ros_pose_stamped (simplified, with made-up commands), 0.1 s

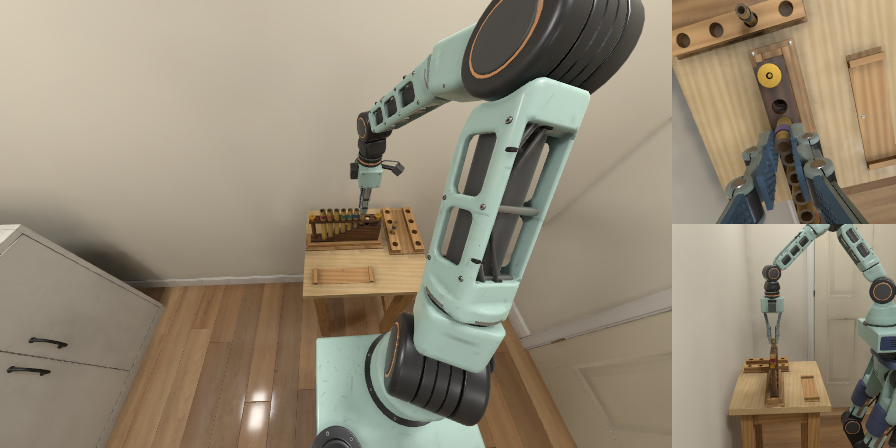R 503 9 212, 1 0 -100, -100 3 -1, 14. Base. Camera -6 131 761, 62 -4 -78, -6 -100 0
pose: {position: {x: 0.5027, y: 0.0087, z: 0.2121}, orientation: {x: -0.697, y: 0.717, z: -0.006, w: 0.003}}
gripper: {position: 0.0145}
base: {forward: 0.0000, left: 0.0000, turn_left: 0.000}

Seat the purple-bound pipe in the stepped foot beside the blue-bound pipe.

pose: {position: {x: 0.5023, y: 0.0088, z: 0.1977}, orientation: {x: -0.697, y: 0.717, z: -0.004, w: 0.002}}
gripper: {position: 0.0078}
base: {forward: 0.0000, left: 0.0001, turn_left: 0.000}
